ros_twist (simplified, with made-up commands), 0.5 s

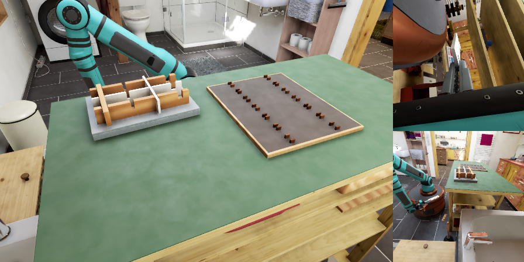R 259 -193 467, 34 94 -1, 0 1 100, 5. Base. Camera 1261 112 1253, -79 -4 -62, -5 100 0

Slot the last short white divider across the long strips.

twist: {linear: {x: 0.012, y: -0.011, z: 0.035}, angular: {x: 0.00, y: 0.00, z: 0.00}}
gripper: {position: 0.000}
cmd_vel: {linear: {x: 0.000, y: 0.000}, angular: {z: 0.000}}
